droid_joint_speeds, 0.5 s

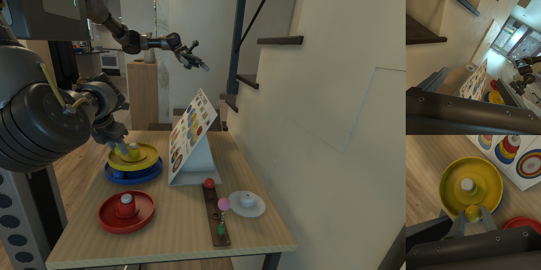R joints 32 30 -87 124 -53 -64 -93, 259 -63 113, 20 36 -91, 87 -50 0, 34. L joints 31 55 -23 83 -60 37 -133, 553 332 362, 33 -92 -23, -89 -38 24, 110. Torso joints 902. Camera 439 -721 459, 14 91 -40, 99 -13 6

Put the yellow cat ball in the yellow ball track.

[-0.17, 0.08, -0.05, -0.20, 0.71, 0.07, -0.74, 1.00, 0.00, 0.00, 0.00, 0.00, 0.00, 0.00, 0.00, 0.00, 0.000]
